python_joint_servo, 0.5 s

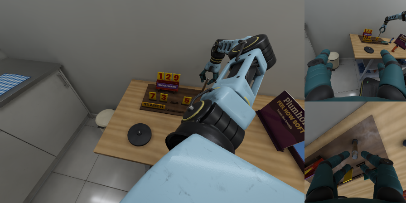R joints 28 109 -73 49 -46 72 -59, 159 -778 977, 0 0 -100, -100 9 0, 25, tips 19 -20 131, 19 21 131, -19 21 131, -19 -19 131. L joints 10 54 9 100 -54 83 -143, 454 261 1114, 19 -95 -26, -95 -24 18, 112, tips 19 66 131, 19 -66 131, -19 -66 131, -19 66 131. Torso joints 727. Base. Head -54 47. Camera 99 -66 1427, 40 -55 -73, -81 -59 0
right.servo_j([0.489, 1.902, -1.279, 0.857, -0.811, 1.253, -1.032])
right.gripper.move(0.025)
right.move_thumb(0.019, -0.020, 0.131)
right.move_index(0.019, 0.021, 0.131)
right.move_middle(-0.019, 0.021, 0.131)
right.move_ring(-0.019, -0.019, 0.131)
left.servo_j([0.171, 0.949, 0.163, 1.744, -0.934, 1.451, -2.494])
left.gripper.move(0.112)
left.move_thumb(0.019, 0.066, 0.131)
left.move_index(0.019, -0.066, 0.131)
left.move_middle(-0.019, -0.066, 0.131)
left.move_ring(-0.019, 0.066, 0.131)
torso.move(0.727)
base.move(0.000, 0.000, 0.000)
head.move(-0.941, 0.822)

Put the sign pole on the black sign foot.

right.servo_j([0.496, 1.866, -1.329, 0.853, -0.790, 1.202, -1.039])
right.gripper.move(0.000)
right.move_thumb(0.019, -0.010, 0.131)
right.move_index(0.019, 0.011, 0.131)
right.move_middle(-0.019, 0.013, 0.131)
right.move_ring(-0.019, -0.010, 0.131)
left.servo_j([0.170, 0.949, 0.164, 1.745, -0.934, 1.450, -2.493])
head.move(-0.940, 0.822)
